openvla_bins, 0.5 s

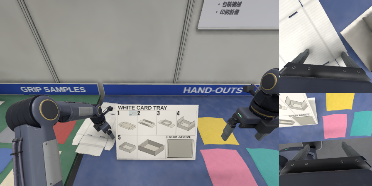R 360 152 456, 0 80 60, 100 0 0, 110. L -204 244 825, 15 69 71, 70 43 -57, 110. Base. Camera 1510, 0 -80 -61

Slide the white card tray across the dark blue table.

128 128 128 128 128 128 255 129 145 105 128 125 125 255 128 128 128
